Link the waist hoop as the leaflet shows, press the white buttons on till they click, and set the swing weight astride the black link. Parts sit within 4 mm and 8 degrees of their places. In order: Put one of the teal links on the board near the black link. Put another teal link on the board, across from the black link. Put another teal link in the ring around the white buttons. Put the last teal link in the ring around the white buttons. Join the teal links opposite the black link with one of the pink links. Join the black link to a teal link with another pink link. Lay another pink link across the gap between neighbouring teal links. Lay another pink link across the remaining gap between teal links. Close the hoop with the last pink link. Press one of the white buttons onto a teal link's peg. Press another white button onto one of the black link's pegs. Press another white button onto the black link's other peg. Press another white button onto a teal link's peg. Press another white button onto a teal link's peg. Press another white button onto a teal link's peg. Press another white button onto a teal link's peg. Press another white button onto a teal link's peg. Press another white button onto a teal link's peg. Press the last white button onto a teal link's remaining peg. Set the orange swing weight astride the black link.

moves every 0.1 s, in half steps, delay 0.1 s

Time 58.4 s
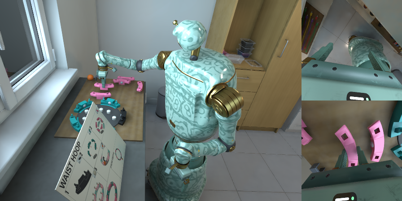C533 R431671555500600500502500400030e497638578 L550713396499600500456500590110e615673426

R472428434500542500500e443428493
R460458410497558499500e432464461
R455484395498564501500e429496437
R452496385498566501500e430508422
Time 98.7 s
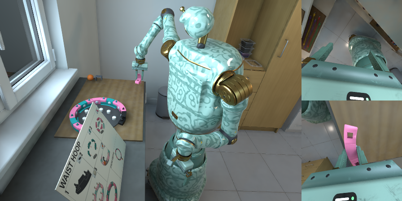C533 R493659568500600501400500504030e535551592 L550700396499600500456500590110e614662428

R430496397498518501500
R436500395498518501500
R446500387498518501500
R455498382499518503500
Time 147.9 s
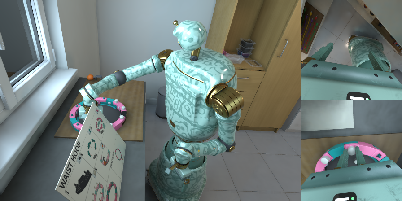C533 R437676444500600500401500483023e464632510 L551713396499600500456500590110e614674427

hold
R500504500
R501494502
R500492500
R502492499
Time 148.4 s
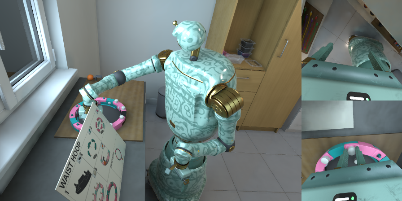C533 R437676444500600500401500483023e464632510 L550714396500600500456500590110e614674427

hold
hold
R500496500
hold
hold
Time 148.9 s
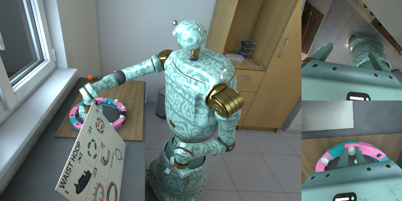C533 R437675444499600500401499483023e464631510 L550713396500600500456500590110e614674427

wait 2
R501502502
R503506501499500498513
R503504501
hold
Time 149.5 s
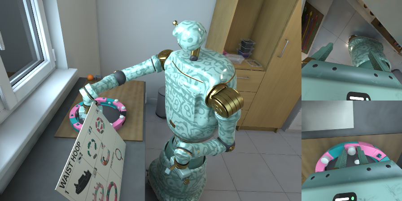C533 R437676444500600500401500483036e464632510 L550713396500600500456500590110e614674427

hold
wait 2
R500484500
R498470507500500500508
R492464532
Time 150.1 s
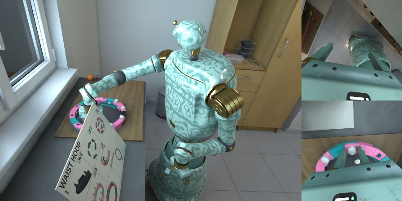C533 R437675444500600499401500483036e464631510 L550714396500600500456500590110e614674427

R485468558
R479488570
R480512568
R487522544
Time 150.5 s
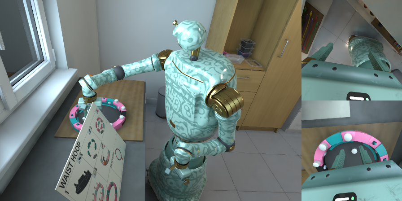C533 R434669455500600499401500484044e462628520 L550713396500600500456500590110e614674427

R494520521
R500516506
R501510502
hold
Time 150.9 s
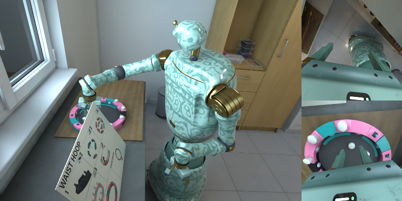C533 R432673461500600499401500483044e463631525 L551714396500600500456500590110e614674427

hold
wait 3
R502506499
R502516499
R500528500e509524497
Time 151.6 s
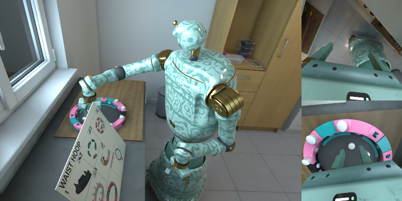C533 R432675461500600500401500483044e463631525 L550713396500600500456500590110e614674427

R500534500
R502532499
R500522500501500502500
R501514502
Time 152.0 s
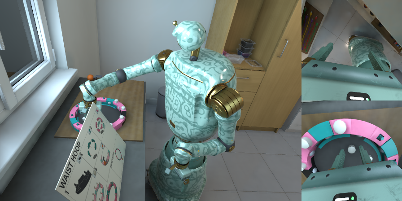C533 R432681461501600500401500483044e465636524 L550713396500600500456500590110e614674427

R503508501
hold
R500500500
R500500500500500500460
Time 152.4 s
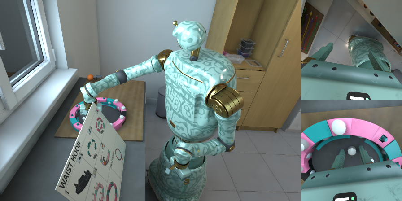C533 R433684461500600500401500483044e466637524 L550713396500600500456500590110e614674427

R500498500500500500460
R500498500500500500460
R500498500500500500490
R502500499500500500490
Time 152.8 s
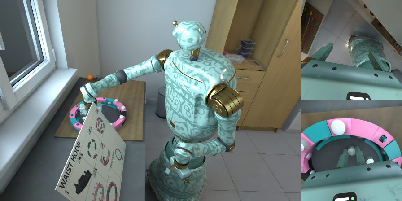C533 R432684461500600500401500483023e465637524 L550714396500600500456500590110e614674427

R502500499500500500490
hold
R501498502
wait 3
R500488500
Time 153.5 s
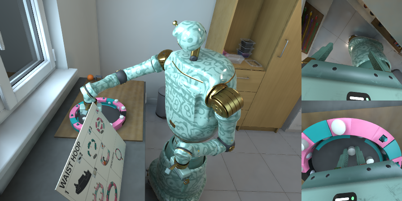C533 R432684461500600500401500483023e465637524 L550714396500600500456500590110e614674427

R500472500
R500450500
R492434496500496500500
R463440478500480500500
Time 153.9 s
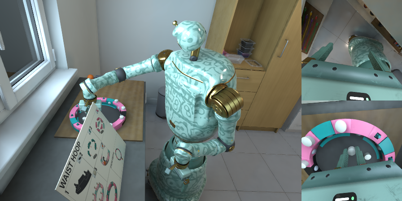C533 R432676461499600500401499483023e464634525 L550713396500600500456500590110e614674427

R434456461500468500500
R427480459500468500500
R440498465501474502500
R461508479499484504500
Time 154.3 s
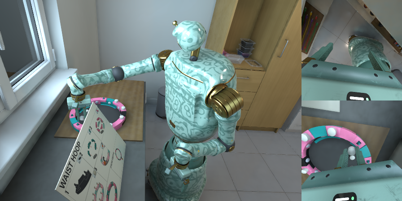C533 R419668454501600500407501463023e461626512 L550714396500600500456500590110e614674427

R479512488499492504500
R490512495
R497508499500500500500
hold
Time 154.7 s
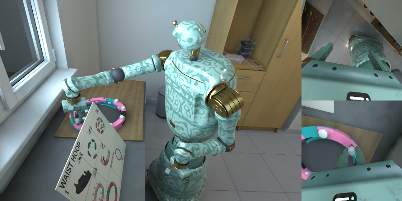C533 R415671451500600500409500458023e462625505 L550714396500600500456500590110e614674427

R500500500
hold
hold
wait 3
R500504500
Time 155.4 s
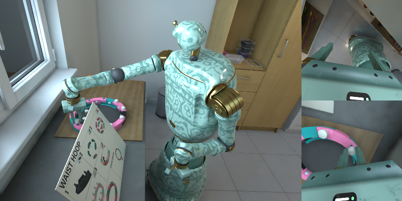C533 R415671451500600500409500458023e462625505 L550714396500600500456500590110e614674427

R501508502
R503510501
R502508499
R500510500
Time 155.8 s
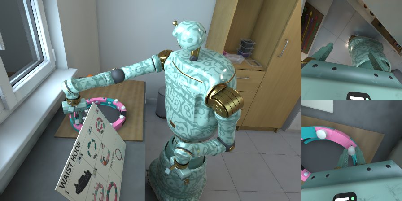C533 R415673451500600500409500458023e463626505 L550714396500600500456500590110e614674427

R500514500
hold
hold
hold
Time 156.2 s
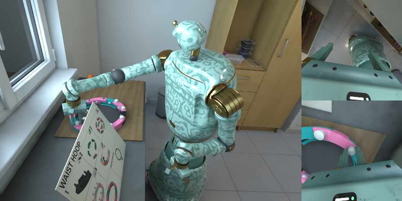C533 R415675451500600500409500458023e463627504 L550714396500600500456500590110e614674427

R502508499
R502516499
R500514500
R500514500
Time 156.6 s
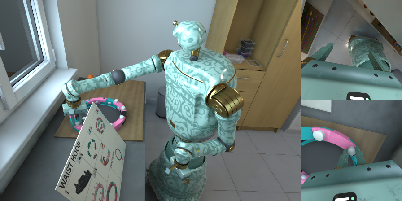C533 R415676451500600500409500458023e463627504 L551713396500600500456500590110e614674427

hold
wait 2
R500504500
R500494500
R500492500
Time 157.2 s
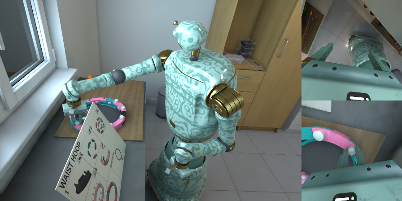C533 R415676451500600500409500458023e463627504 L551714396500600500456500590110e614674427

hold
R503492501
hold
hold
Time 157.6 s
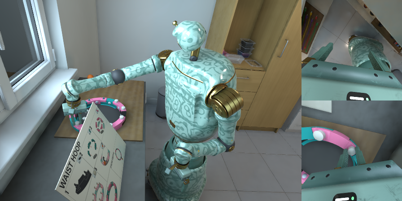C533 R415675451500600500409500458023e463627505 L550713396500600500456500590110e614674427

hold
hold
R503502501
R503506501500500500513
hold
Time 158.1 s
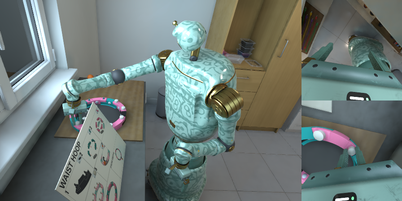C533 R415676451500600500409500458023e463627505 L550713396500600500456500590110e614674427

hold
R501500502
hold
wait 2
R502488499
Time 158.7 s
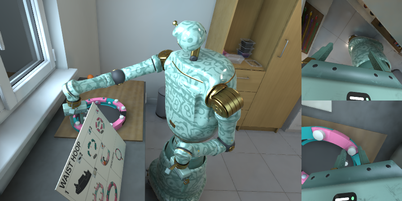C533 R415676452500600500409500458036e463628505 L551714396500600500456500590110e614674427

R501474504500500500508
R503464522
R506464542
R509478566
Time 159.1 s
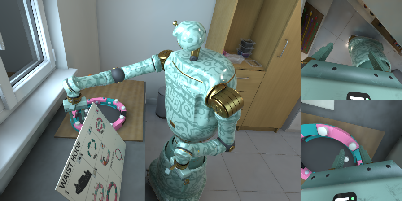C533 R416670455500600500409499458044e462626508 L551714396500600500456500590110e614674427

R514496580
R512512570
R507524548
R504524526
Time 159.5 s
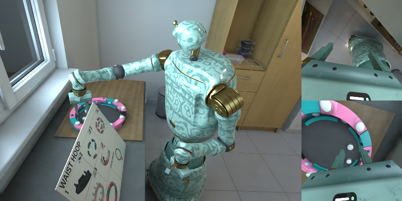C533 R418670469499600500409499458044e462628523 L551713396500600500456500590110e614674427

R503516509
R501512504
R501508502
hold
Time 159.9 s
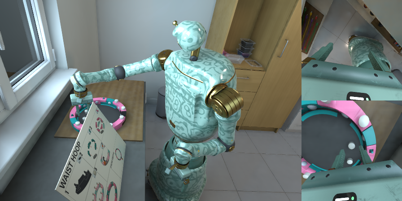C533 R418674471500600500409500458044e463631526 L551713396500600500456500590110e614674427

hold
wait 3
R502506499
R502516499e507514496
R500528500e511520494
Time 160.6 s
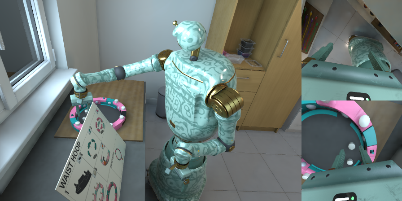C533 R418675471500600500409500458044e463631526 L550713396500600500456500590110e614674427

R500534500e509520495
R502530499
R502522499
R501514502
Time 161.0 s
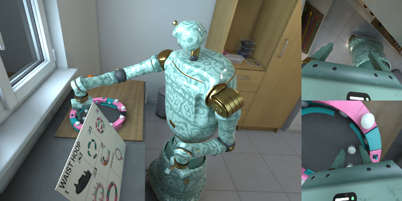C533 R418682471500600500409500458044e465635525 L550714396500600500456500590110e614674427

R501508502
hold
hold
R500500500500500500460
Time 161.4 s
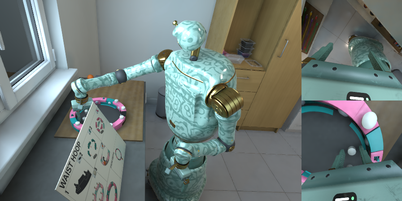C533 R418684471500600500409500458044e465636525 L550714396500600500456500590110e614674427

R500500500500500500460
R502498499500500500465
hold
hold
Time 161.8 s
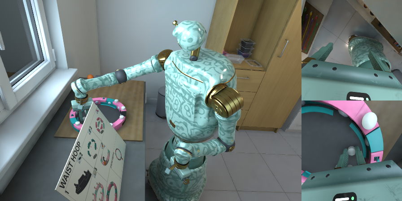C533 R418684471500600500409500458023e465636525 L550714396500600500456500590110e614674427

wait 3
R500488500
R500476500
R500454500
R494438500
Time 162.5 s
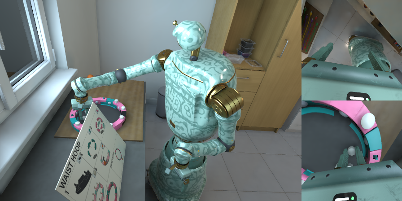C533 R418681471500600500409500458023e465635525 L550714396500600500456500590110e614674427

R466440499
R438452497
R432476493
R441498494
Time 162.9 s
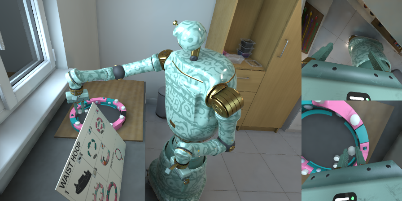C533 R411669471501600500409501458023e461627520 L551713396500600500456500590110e614674427

R461508498
R479510501
R490510501
R497506499
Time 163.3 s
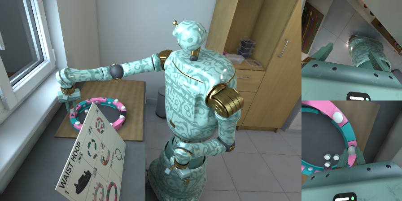C533 R402670470500600500409500458023e461623512 L550714396500600500456500590110e614674427

hold
hold
R500500500
hold
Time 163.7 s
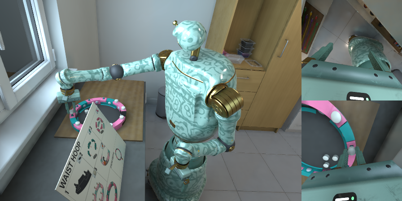C533 R402671470500600500409500458023e461623511 L551714396500600500456500590110e614674427

hold
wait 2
R501504502
R499508503
R499510503
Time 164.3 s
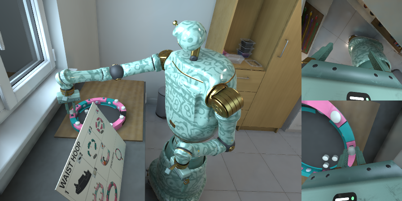C533 R401672470500600500409500458023e461623511 L550714396500600500456500590110e614674427

R500510500
R500512500
R500512500
hold
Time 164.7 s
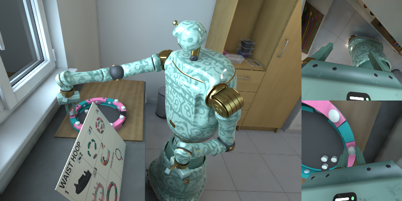C533 R401673471500600500409500458023e461623511 L551713396500600500456500590110e614674427

hold
R501504502
R501496502
R500490500
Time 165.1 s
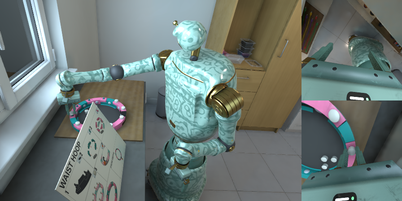C533 R401673471500600500409500458023e461623511 L551714396500600500456500590110e614674427

R502486499
R502488499
R501492502
hold
